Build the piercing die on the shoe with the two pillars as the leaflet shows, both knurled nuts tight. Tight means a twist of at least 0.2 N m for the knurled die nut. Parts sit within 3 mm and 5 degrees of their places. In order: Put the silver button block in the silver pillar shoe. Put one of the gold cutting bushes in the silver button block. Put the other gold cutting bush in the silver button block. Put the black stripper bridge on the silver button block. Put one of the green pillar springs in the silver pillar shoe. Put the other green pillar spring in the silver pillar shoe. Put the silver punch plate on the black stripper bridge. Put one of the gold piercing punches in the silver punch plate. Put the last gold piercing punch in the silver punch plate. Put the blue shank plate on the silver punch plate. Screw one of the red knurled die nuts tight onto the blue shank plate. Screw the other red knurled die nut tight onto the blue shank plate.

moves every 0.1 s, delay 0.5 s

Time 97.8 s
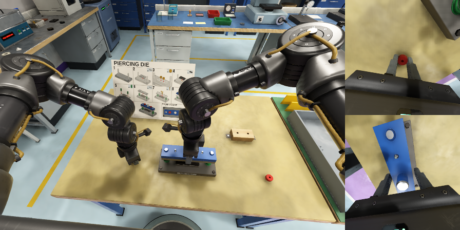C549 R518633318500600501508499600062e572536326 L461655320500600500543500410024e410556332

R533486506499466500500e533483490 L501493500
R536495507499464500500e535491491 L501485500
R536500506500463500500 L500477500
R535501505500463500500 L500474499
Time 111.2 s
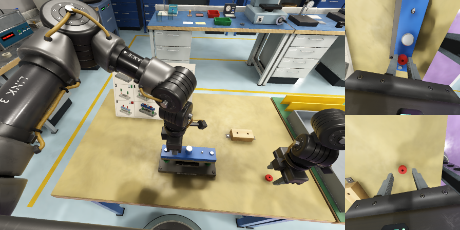C549 R601647301500600501492501400050e650550279 L505627319500600500468500405024e453530333

L499500499500566500500
L499500499500566501500
L499500500500566501500e505490496
L499500500500565500500
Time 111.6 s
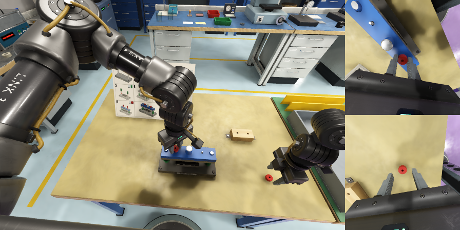C549 R601647301500600501492501400050e650549279 L505627319500600500406500465024e454526332

L499500500500566500500e505489495
L499500500500566500500
L499500500500566500500
L499500500500565500500e506491495
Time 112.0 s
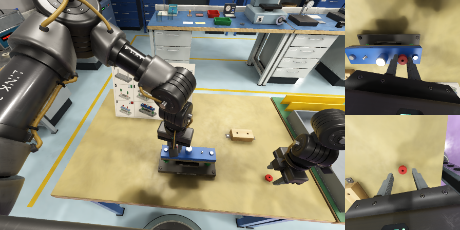C549 R601647301500600501492501400050e650550279 L505627319500600500414500551024e456523330

L499500500500566500500
L499500500500566500500
L499500500500566500500
L499500500500566500500e507490494
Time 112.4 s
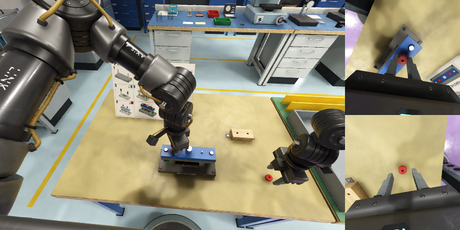C549 R601647301500600501492501400050e650550279 L505627319500600500485500599024e458519329

L499500500500566500500
L499500500500562500500
L499500500500541500500
L499500500500518500500
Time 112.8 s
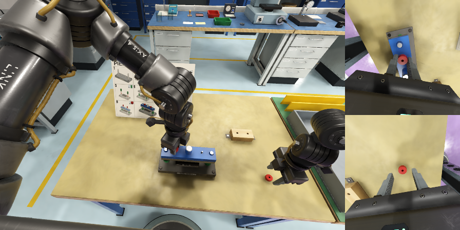C549 R601647301500600501492501400050e650550279 L505627319500600500567500574024e460516327

hold
hold
hold
L499500500500500500510
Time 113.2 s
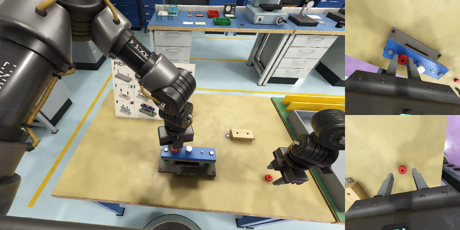C549 R601648301500600501492501400050e650550279 L505627319500600500600500498024e462513325

hold
hold
hold
L500500500500487500500
L501500500500463500500e498503502
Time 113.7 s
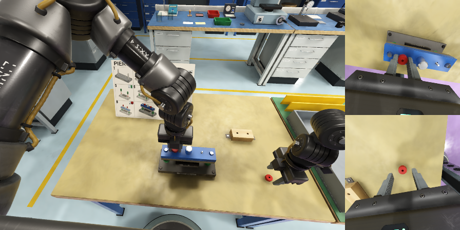C549 R601648301500600501492501400050e650550279 L505627318500600500600500491024e462513325

L500500500500444500500
L500500500500436500500
L500500500500434500500
L500500500501434500500e496507504
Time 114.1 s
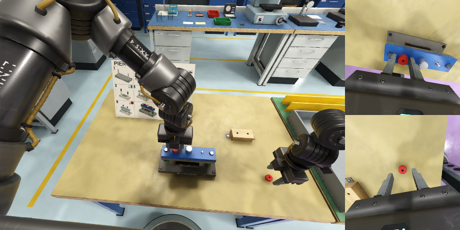C549 R601647301500600501492501400050e650550279 L505627319500600500600500496034e462513325

L500500500501434500500
L500500500500435500500
L500500500500435500500e494508505
L499500500500435500500
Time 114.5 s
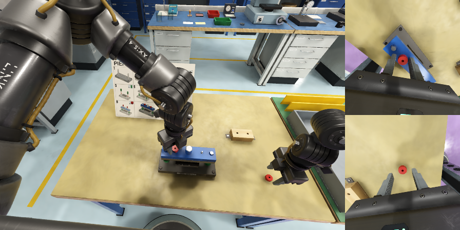C549 R601647301500600501492501400050e650550279 L505627319500600500572500569034e460516327

L500500500501434500500
L500500500500435500500e495508504
L500500500500435500500
L500500500500434500500
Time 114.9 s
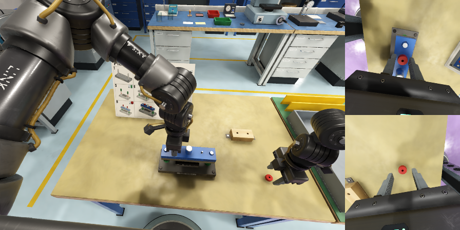C549 R601647301500600501492501400050e650550279 L505627319500600500492500600034e458519329

L500500499500435500500e497508503
L499500500500434500500
L499500500500434500500
L500500500500434500500
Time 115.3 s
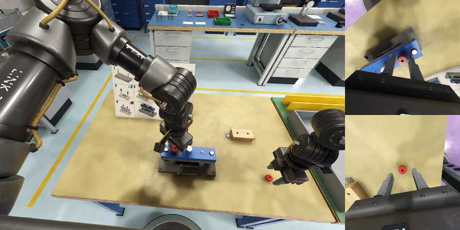C549 R601647301500600501492501400050e650550279 L505627319500600500417500556034e456523331

L500500500500435500500e499507502
L500500500500434500500
L500500499500435501500
L500500499500435500500
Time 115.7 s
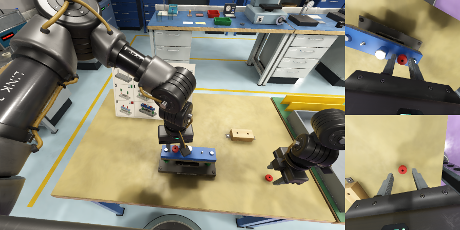C549 R601647301500600501492501400050e650549279 L505627319500600500404500471034e454526332

L500500500500435500500e498507502
L499500500500434500500
L500500500500448500465
L500500500500471500500
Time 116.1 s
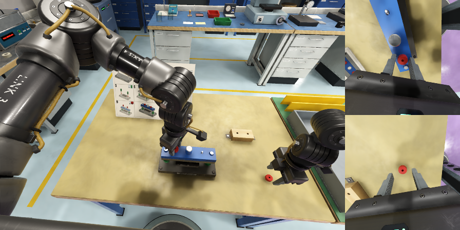C549 R601648301500600501492501400050e650550279 L505627319500600500462500407034e453530333

L500500500
hold
L500500500500500500500
hold
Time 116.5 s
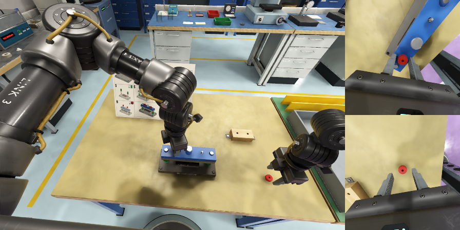C549 R601648301500600501492501400050e650550279 L505627319500600500543500410034e452533334

L500500500500513500500
L500500500500537500500
L500500500500556500500e501491498
L500500500500564500500
L500500500500566500500
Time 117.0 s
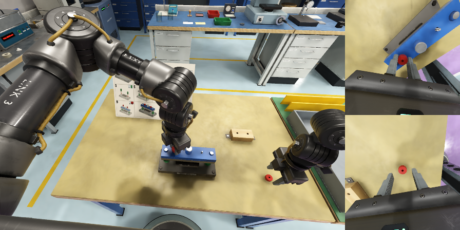C549 R601648301500600501492501400050e650550279 L505628319500600500551500414024e452534334

L500500500500566500500e503489497
L500500500500566500500
L500500500500566500500
L500500500500566500500
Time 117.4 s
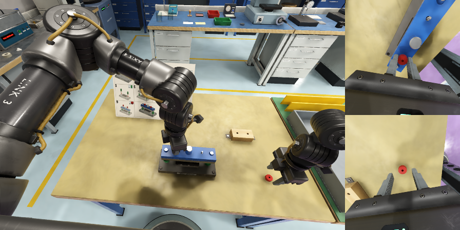C549 R601647301500600501492501400050e650550279 L505627319500600500501500400024e453531334

L499500500500566500500e505490496
L499500500500566500500
L499500499500565501500
L499500499500565501500
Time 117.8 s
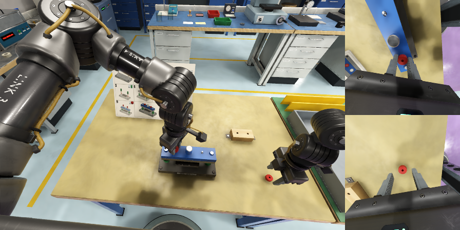C549 R601647301500600501492501400050e650550279 L505627319500600500423500436024e454527333

L499500500500566500500e506490495
L499500500500566500500
L499500500500566500500
L499500500500566500500
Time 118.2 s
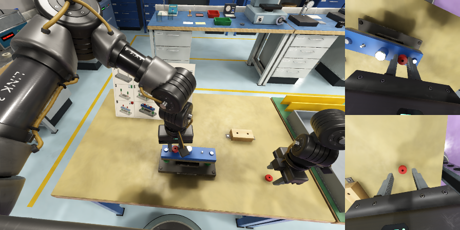C549 R601648301500600501492501400050e650550279 L505628319500600500402500520024e455524331

L499500500500566500500e507490494
L499500500500566500500
L499500500500565500500
L499500500500565500500
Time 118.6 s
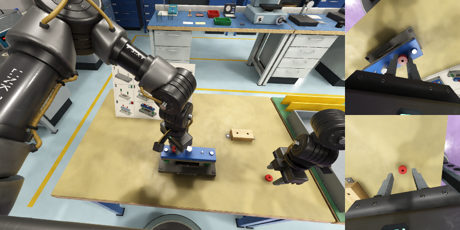C549 R601648301500600501492501400050e650550279 L505628319500600500454500589024e457521330

L499500500500565500500e507490494
L499500500500566500500
L499500500500566500500
L499500500500553500500
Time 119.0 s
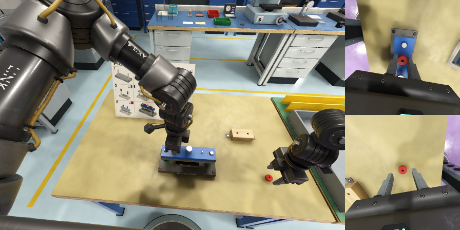C549 R601647301500600501492501400050e650550279 L505627319500600500540500591024e459517328

L499500500500528500500
hold
L499500500500501500500
hold
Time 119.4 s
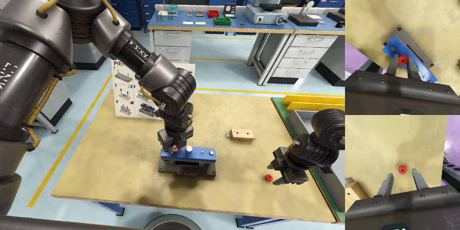C549 R601647301500600501492501400050e650550279 L505628319500600500596500526024e462514326

L499500500500500500510
hold
hold
hold
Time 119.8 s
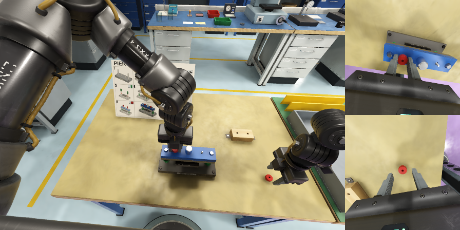C549 R601647301500600501492501400050e650550279 L505628319500600500600500490024e462513325

L501500500500496500500
L501500500500475500500
L500500500500453500500e498504502
L499500500500439500500
